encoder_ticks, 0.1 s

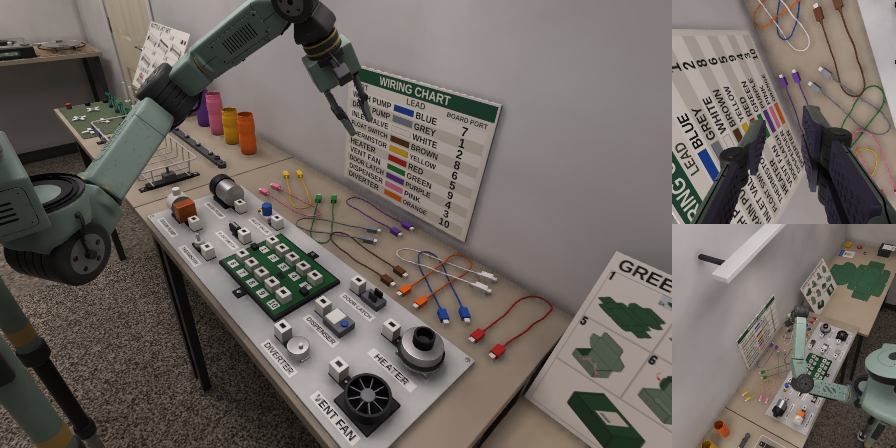R joints -33 115 57 88 86 102 55, 753 -156 1189, 47 -13 -88, -78 41 -48, 31. Torso joints 618. Base. Camera 214 -679 1450, 57 60 -57, 74 -67 3
1672,3355,2694,3050,3024,3208,2670,31,618,0,0,2048

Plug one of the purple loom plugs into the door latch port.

1689,3354,2707,3006,3021,3199,2586,31,618,0,0,2048
